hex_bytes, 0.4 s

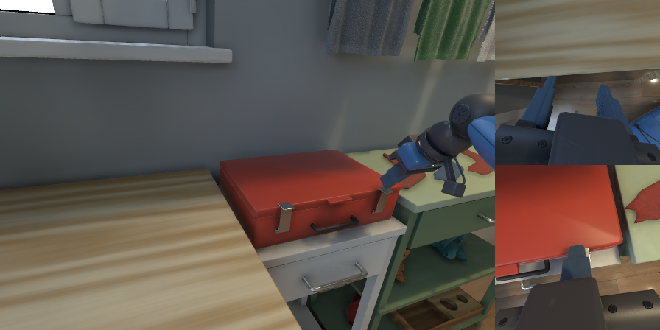R 337 275 571, -20 82 54, 94 0 34, 0. L -125 222 -70, -33 81 49, 95 29 15, 55. Base. Camera 1103, 2 41 91, 100 -5 0

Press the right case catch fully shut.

7EB8078FD80C7FA806FFF80080080080080080069F800800800
